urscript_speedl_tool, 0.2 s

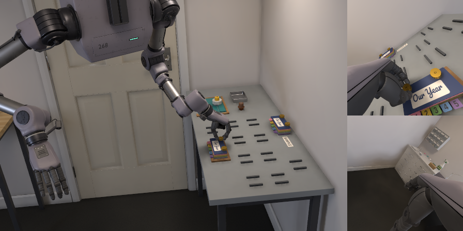R -420 681 949, 0 100 0, 53 0 -85, 96, tips 15 -12 123, 26 105 124, 5 106 125, -16 106 122, -40 102 103. L 148 859 1469, 0 100 0, -99 0 -17, 15, tips 15 -31 124, 22 -61 125, 5 -61 125, -11 -40 60, -27 -37 55. Base. Camera 1709, -4 45 89, 100 8 0

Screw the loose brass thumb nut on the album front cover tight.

speedl(in_tool([0.000, 0.000, 0.000, 0.00, 0.00, 0.00]), a=5) # right
rq_move(0) # right
set_thumb([0.000, 0.000, 0.000]) # right
set_index([0.000, 0.000, 0.000]) # right
set_middle([0.000, 0.000, 0.000]) # right
set_ring([0.000, 0.000, 0.000]) # right
set_little([0.000, 0.000, 0.000]) # right
speedl(in_tool([0.000, 0.000, 0.000, -0.01, 0.00, 1.95]), a=5) # left
rq_move(253) # left
set_thumb([0.000, 0.000, 0.000]) # left
set_index([0.000, 0.000, 0.000]) # left
set_middle([0.000, 0.000, 0.000]) # left
set_ring([0.000, -0.005, -0.009]) # left
set_little([0.000, 0.000, 0.000]) # left
set_base([0.000, 0.000, 0.00])
